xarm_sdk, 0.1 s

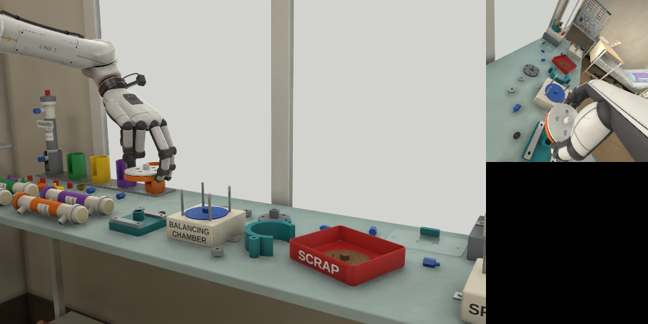R 530 -208 142, 1 0 -100, -26 -97 0, 92, tips 21 8 177, 34 121 178, 9 121 178, -14 59 81, -31 59 74. Camera -391 -882 375, 89 41 -19, 42 -91 -1
arm.set_servo_cartesian([529.8, -207.9, 142.3, -179.9, -0.4, -15.2])
arm.set_gripper_position(572)
arm.move_thumb(21.3, 7.9, 176.6)
arm.move_index(33.7, 120.7, 177.8)
arm.move_middle(8.9, 121.2, 177.6)
arm.move_ring(-13.7, 58.6, 81.0)
arm.move_little(-30.8, 58.7, 73.5)

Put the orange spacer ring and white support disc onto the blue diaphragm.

arm.set_servo_cartesian([533.2, -255.3, 144.7, -179.9, 0.1, -17.6])
arm.set_gripper_position(481)
arm.move_thumb(22.2, 21.7, 176.6)
arm.move_index(33.0, 113.1, 177.8)
arm.move_middle(8.9, 114.8, 176.8)
arm.move_ring(-14.7, 60.4, 79.5)
arm.move_little(-30.7, 59.5, 72.0)
